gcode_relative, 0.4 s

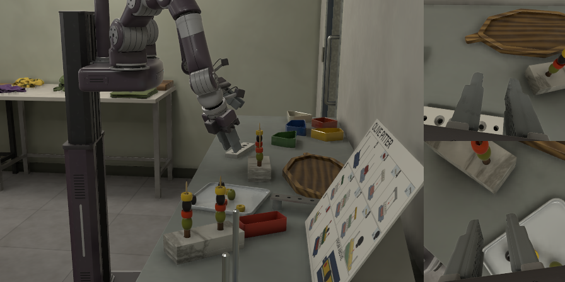R 387 -456 985, 36 31 -88, 65 -76 0, 29. L 428 -104 1050, 74 -35 -57, -44 -90 -1, 28. Base. Camera 309 -1877 1347, 1 97 -24, 100 -1 0

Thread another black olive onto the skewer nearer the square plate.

T1 G91 G1 X-22.5 Y-31.7 Z-44.6 A-0.3 B0.1 C9.4 S29.1
T2 G91 G1 X0.5 Y0.0 Z-0.2
